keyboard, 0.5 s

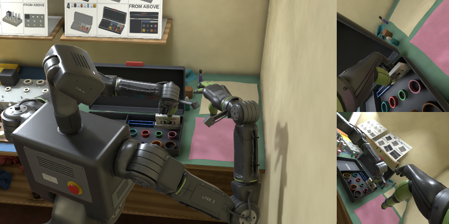R 86 842 1057, -25 83 49, -38 -55 74, 96, tips 15 -12 123, 21 106 124, 4 106 125, -13 107 122, -28 104 102. L -40 1081 1282, -25 97 0, -23 -6 -97, 7, tips 15 -34 125, 20 -57 125, 4 -56 126, -12 -53 121, -28 -53 109. Base. Camera 1953, -2 63 77, 100 4 0

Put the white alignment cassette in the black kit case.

L> z17 thumb 0 27 5 index -1 -21 3 middle 0 -14 0 ring -1 -16 1 little 0 -15 0
